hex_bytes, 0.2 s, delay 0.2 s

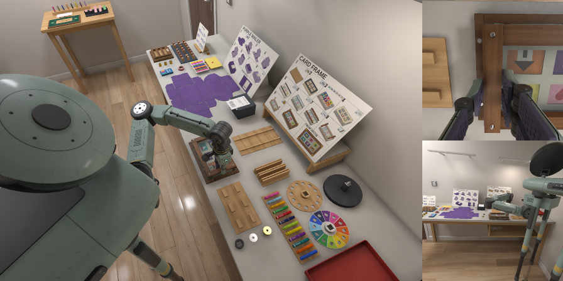R 12 868 547, 1 100 1, -38 0 93, 22. Base. Camera 920, -3 77 63, 100 4 0

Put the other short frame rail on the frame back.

7FF8017E87FB7E67FCE51800800800
